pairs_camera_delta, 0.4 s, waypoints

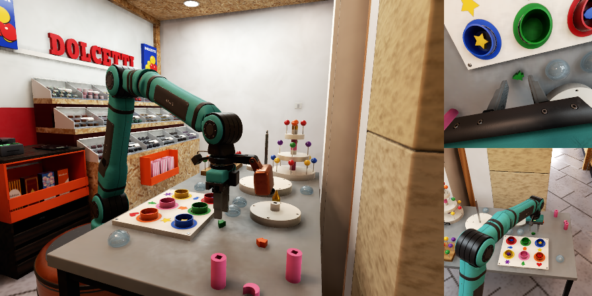R -2 171 702, -1 99 15, 34 -14 93, 42. Camera 1101, 1 -99 -15

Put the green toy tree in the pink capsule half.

position x=+0 y=+22 z=+4 rotation rx=+0.1 ry=-2.2 rz=-0.3
